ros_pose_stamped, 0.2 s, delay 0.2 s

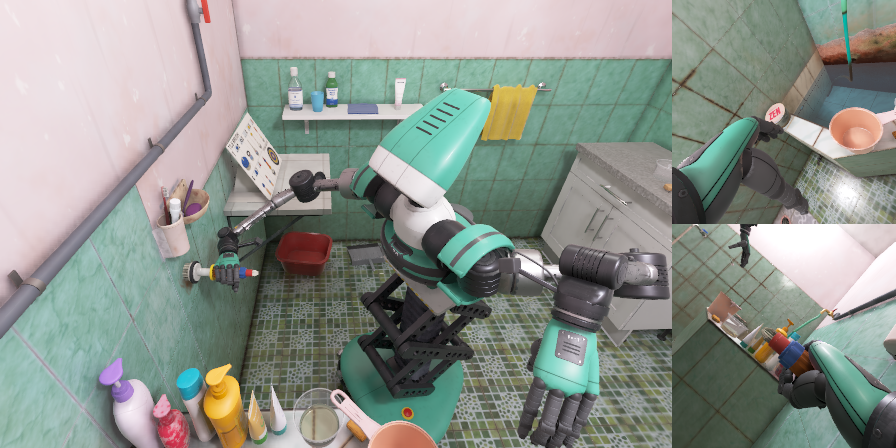R 573 -220 844, 23 71 -66, 9 67 74, 0, tips 19 54 112, 21 45 94, 6 35 72, -9 29 66, -19 29 68. L 241 484 1130, 0 1 -100, -81 -58 0, 96, tips 15 12 123, 21 -106 124, 4 -106 125, -13 -107 122, -28 -104 102. Base. Camera 637 589 1660, -37 -72 -59, -89 46 1
right_pose: {position: {x: 0.5731, y: -0.2201, z: 0.8440}, orientation: {x: 0.086, y: 0.908, z: 0.400, w: 0.088}}
right_gripper: {position: 0.0000}
right_thumb: {thumb_x: 0.0193, thumb_y: 0.0545, thumb_z: 0.1124}
right_index: {index_x: 0.0212, index_y: 0.0454, index_z: 0.0937}
right_middle: {middle_x: 0.0057, middle_y: 0.0353, middle_z: 0.0719}
right_ring: {ring_x: -0.0086, ring_y: 0.0295, ring_z: 0.0664}
right_little: {little_x: -0.0188, little_y: 0.0291, little_z: 0.0680}
left_pose: {position: {x: 0.2413, y: 0.4843, z: 1.1302}, orientation: {x: -0.889, y: 0.458, z: 0.001, w: 0.003}}
left_gripper: {position: 0.0960}
left_thumb: {thumb_x: 0.0151, thumb_y: 0.0120, thumb_z: 0.1231}
left_index: {index_x: 0.0211, index_y: -0.1057, index_z: 0.1242}
left_middle: {middle_x: 0.0040, middle_y: -0.1062, middle_z: 0.1253}
left_ring: {ring_x: -0.0125, ring_y: -0.1069, ring_z: 0.1215}
left_little: {little_x: -0.0281, little_y: -0.1044, little_z: 0.1022}
base: {forward: 0.0000, left: 0.0000, turn_left: 0.000}

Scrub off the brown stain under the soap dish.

right_pose: {position: {x: 0.5810, y: -0.2103, z: 0.8245}, orientation: {x: 0.089, y: 0.918, z: 0.378, w: 0.075}}
right_thumb: {thumb_x: 0.0256, thumb_y: 0.0829, thumb_z: 0.0901}
right_index: {index_x: 0.0205, index_y: 0.0324, index_z: 0.0860}
right_middle: {middle_x: 0.0062, middle_y: 0.0348, middle_z: 0.0630}
right_ring: {ring_x: -0.0087, ring_y: 0.0313, ring_z: 0.0639}
right_little: {little_x: -0.0172, little_y: 0.0294, little_z: 0.0665}
left_pose: {position: {x: 0.2422, y: 0.4842, z: 1.1301}, orientation: {x: -0.889, y: 0.458, z: 0.002, w: 0.002}}
